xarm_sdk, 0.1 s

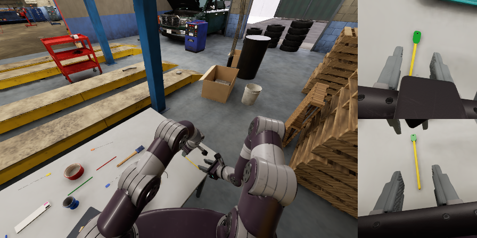R 399 -159 81, 60 55 -58, 69 -72 3, 45. L 493 -68 71, 20 17 -97, 68 -73 1, 45. Base. Camera 26 -4 807, 73 -2 -69, -3 -100 0
right.set_servo_cartesian([399.0, -158.5, 81.4, 176.8, -54.2, 46.2])
right.set_gripper_position(409)
left.set_servo_cartesian([493.2, -67.5, 71.3, 179.4, -15.2, 43.1])
left.set_gripper_position(411)
base.move(0.0, 0.0, 0.0)

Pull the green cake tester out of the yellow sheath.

right.set_servo_cartesian([399.9, -154.8, 79.8, 179.3, -55.6, 43.3])
left.set_servo_cartesian([493.2, -67.6, 71.3, 179.4, -15.1, 43.1])
base.move(0.1, 0.0, 0.0)
